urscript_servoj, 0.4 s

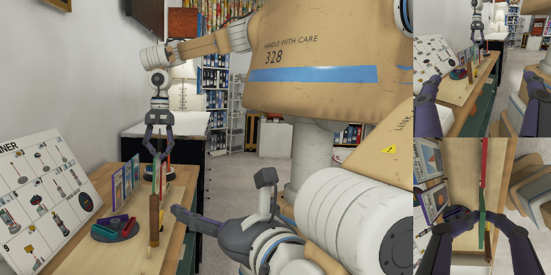R joints 67 68 -83 125 -78 -15 -2, 281 -359 996, 5 7 -100, -83 56 0, 1, tips 0 -9 144, 0 9 146. L joints 61 25 -102 38 -40 88 105, 382 136 1039, -26 -96 -7, -96 26 1, 126, tips 0 75 146, 0 -74 147. Torso joints 666. Base. Camera 632 473 1223, -53 -83 -18, -85 53 3
servoj([1.1780, 1.1855, -1.4490, 2.1745, -1.3592, -0.2617, -0.0365]) # right
rq_move(253) # right
set_thumb([0.000, -0.009, 0.144]) # right
set_index([0.000, 0.009, 0.146]) # right
servoj([1.0627, 0.4384, -1.7743, 0.6559, -0.6917, 1.5304, 1.8407]) # left
rq_move(0) # left
set_thumb([0.000, 0.075, 0.146]) # left
set_index([0.000, -0.074, 0.147]) # left
set_torso([0.666])
set_base([0.000, 0.000, 0.0000])

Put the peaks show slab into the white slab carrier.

servoj([1.7178, 1.2157, -1.6907, 2.3293, -1.4647, 0.0361, 0.1380]) # right
rq_move(255) # right
set_thumb([0.000, 0.020, 0.127]) # right
set_index([0.000, -0.033, 0.113]) # right
servoj([1.0603, 0.4360, -1.7772, 0.6508, -0.6814, 1.5326, 1.8473]) # left
set_torso([0.667])
